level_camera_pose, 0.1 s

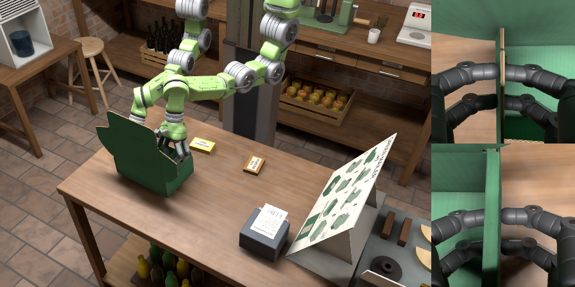R -349 1050 1064, -32 79 -52, -86 -1 51, 6, tips 17 -17 127, 18 5 126, -18 4 125, -18 -18 126. L -156 945 949, -11 92 -38, -82 13 56, 0, tips 18 3 128, 18 -11 129, -18 -12 129, -18 3 129. Base. Camera 1071, 0 67 74, 100 1 0
R413762516468579448414499551006t500500500i500500500m500500500r500500500 L461736487489592462418513556000t500500500i500500500m500500500r500500500 B500500500

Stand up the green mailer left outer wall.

R413765516467579449414498552000t501511493i499484488m500485489r499515493 L464737485479593469417500556000t500494496i500512493m500513492r500487491
